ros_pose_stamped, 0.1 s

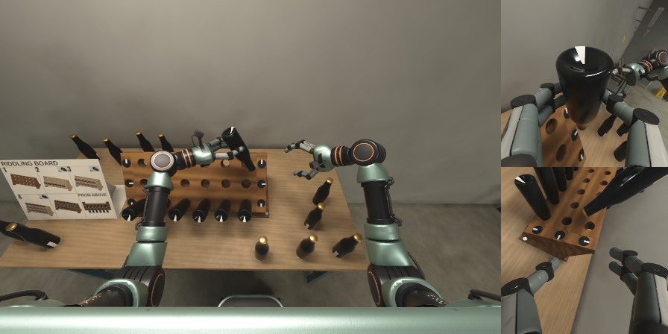R 563 -155 347, 41 67 -62, 60 31 73, 74, tips 0 -46 145, 12 45 147, -12 45 146. L 588 49 400, 44 -89 -11, -84 -45 30, 46, tips 0 31 145, 12 -32 147, -12 -33 147. Base. Head 0 52. Camera 130 0 862, 62 0 -78, 0 -100 0
right_pose: {position: {x: 0.5627, y: -0.1545, z: 0.3473}, orientation: {x: 0.396, y: 0.809, z: 0.433, w: 0.041}}
right_gripper: {position: 0.0736}
right_thumb: {thumb_x: 0.0000, thumb_y: -0.0459, thumb_z: 0.1451}
right_index: {index_x: 0.0115, index_y: 0.0446, index_z: 0.1468}
right_middle: {middle_x: -0.0115, middle_y: 0.0449, middle_z: 0.1465}
left_pose: {position: {x: 0.5878, y: 0.0489, z: 0.3997}, orientation: {x: 0.685, y: -0.290, z: 0.507, w: 0.435}}
left_gripper: {position: 0.0465}
left_thumb: {thumb_x: 0.0000, thumb_y: 0.0309, thumb_z: 0.1449}
left_index: {index_x: 0.0115, index_y: -0.0321, index_z: 0.1470}
left_middle: {middle_x: -0.0115, middle_y: -0.0332, middle_z: 0.1465}
base: {forward: 0.0000, left: 0.0000, turn_left: 0.000}
head: {pan: 0.000, tilt: 0.900}

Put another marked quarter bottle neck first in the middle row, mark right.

right_pose: {position: {x: 0.5464, y: -0.1771, z: 0.3189}, orientation: {x: 0.430, y: 0.833, z: 0.347, w: 0.043}}
right_gripper: {position: 0.0739}
right_thumb: {thumb_x: 0.0000, thumb_y: -0.0453, thumb_z: 0.1450}
right_index: {index_x: 0.0115, index_y: 0.0449, index_z: 0.1468}
right_middle: {middle_x: -0.0115, middle_y: 0.0443, middle_z: 0.1463}
left_pose: {position: {x: 0.5612, y: 0.0403, z: 0.3759}, orientation: {x: 0.646, y: -0.415, z: 0.523, w: 0.369}}
left_gripper: {position: 0.0320}
left_thumb: {thumb_x: 0.0000, thumb_y: -0.0022, thumb_z: 0.1313}
left_index: {index_x: 0.0115, index_y: -0.0038, index_z: 0.1381}
left_middle: {middle_x: -0.0115, middle_y: -0.0048, middle_z: 0.1376}
head: {pan: -0.002, tilt: 0.900}
